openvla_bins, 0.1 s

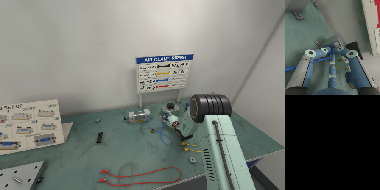R 199 161 894, -23 -31 92, 82 -58 1, 7, tips 0 -13 147, 7 3 144, -11 6 147. Base. Head -13 33. Camera 1528, 0 -83 -55

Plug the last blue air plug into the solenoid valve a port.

129 128 129 128 128 128 16 128 128 128 128 128 128 128 128 128 128 128 128 128 128
